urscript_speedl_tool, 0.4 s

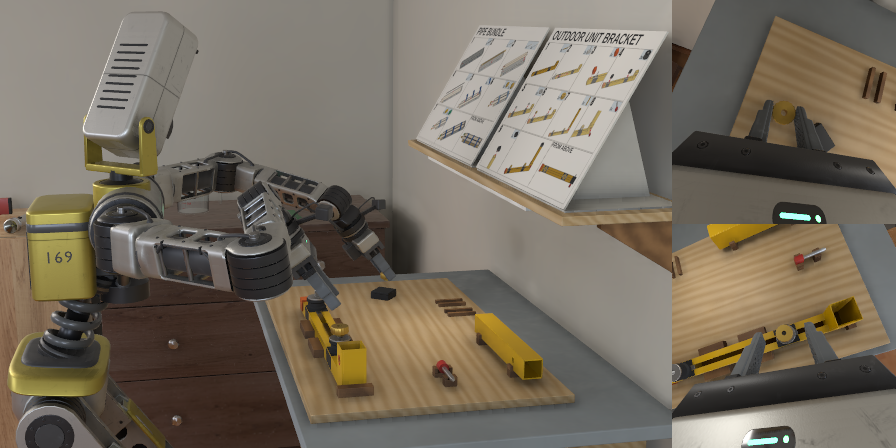R -12 486 1648, 59 81 2, 5 -1 -100, 56. L 110 577 2147, 56 81 18, 30 0 -95, 31. Base. Camera 1431, 0 21 98, 100 1 0

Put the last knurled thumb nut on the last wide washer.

speedl(in_tool([0.000, -0.008, 0.017, 0.15, -0.38, -0.45]), a=5) # right
rq_move(136) # right
speedl(in_tool([-0.097, 0.139, -0.117, -0.20, 0.00, 0.28]), a=5) # left
rq_move(207) # left
set_base([0.000, 0.000, 0.000])
